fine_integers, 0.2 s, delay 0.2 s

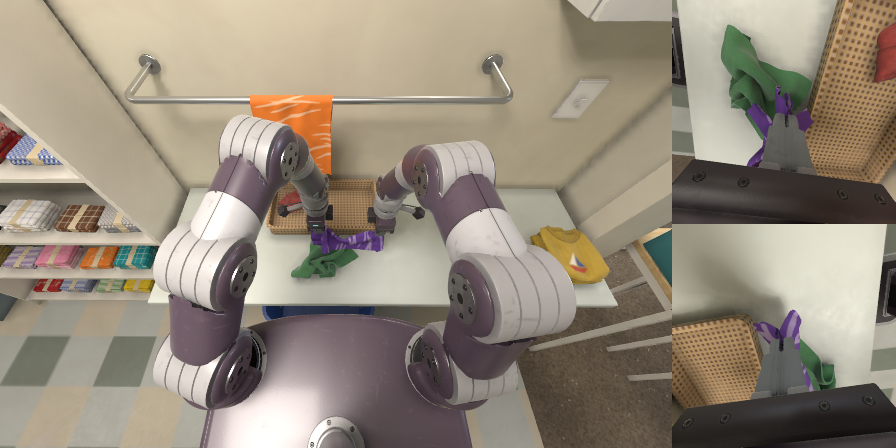R 446 -137 156, 5 0 -100, -100 0 -5, 3. L 453 52 159, 6 0 -100, 100 0 6, 2. Base. Head 0 57. Camera 13 -4 877, 54 0 -84, 0 -100 0
44604,-13669,15569,-21989,21926,-573,276,45343,5212,15859,21903,21875,667,234,0,0,0,16,10014

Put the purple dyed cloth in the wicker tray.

44605,-13618,15577,-22010,21927,-597,333,45346,5255,15864,21881,21875,643,304,45,-2610,-10,13,10012
